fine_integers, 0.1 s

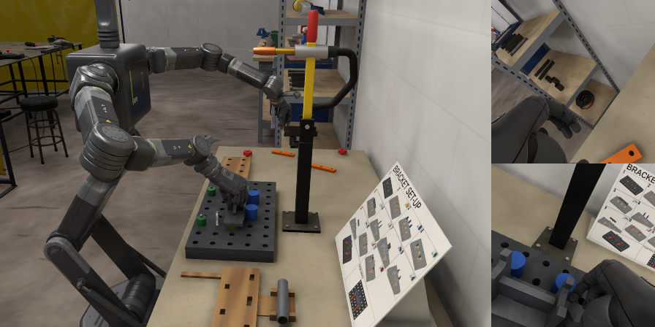R 411 -210 61, 3 22 -97, 100 -10 0, 11, tips 15 28 124, 15 66 126, 7 43 74, -10 40 66, -21 39 60. L 573 470 103, 0 2 -100, -38 -92 -2, 36, tips 15 -21 124, 24 -72 126, 6 -72 125, -10 -40 66, -21 -39 60. Base. Camera 519 -1345 670, -6 92 -39, 100 7 0
41106,-21029,6147,-22106,-20023,-2524,1129,1467,2821,12415,1529,6593,12575,651,4306,7415,-980,4032,6588,-2148,3920,5953,57268,46990,10302,-30610,6106,23,3588,1518,-2138,12446,2373,-7224,12558,639,-7229,12546,-979,-4036,6594,-2116,-3899,5962,0,0,0

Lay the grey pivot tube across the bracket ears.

41252,-21320,10221,-22100,-20020,-2527,1124,1466,2815,12417,1514,6570,12568,646,4315,7436,-985,4015,6510,-2125,3902,5901,57263,47000,10308,-30604,6105,17,3566,1484,-2121,12497,2389,-7223,12583,637,-7245,12551,-985,-4038,6600,-2092,-3900,5970,1,1,0
